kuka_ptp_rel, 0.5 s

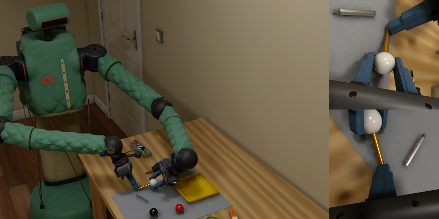R joints 82 11 -91 75 74 -58 -7, 932 198 20, 31 35 -88, 93 -31 21, 0. L joints 69 28 -55 48 -76 109 -58, 951 275 31, -42 -57 -70, -86 1 51, 33. Torso joints 584. Camera 2347 -209 1117, -84 32 -44, 37 93 -2

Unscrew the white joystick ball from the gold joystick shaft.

R: PTP_REL {A1 0.19, A2 0.33, A3 0.12, A4 0.62, A5 -0.13, A6 -0.14, A7 0.14}
L: PTP_REL {A1 -0.12, A2 0.22, A3 0.07, A4 0.63, A5 0.07, A6 -0.11, A7 0.35}
L: GRIP(1.0)
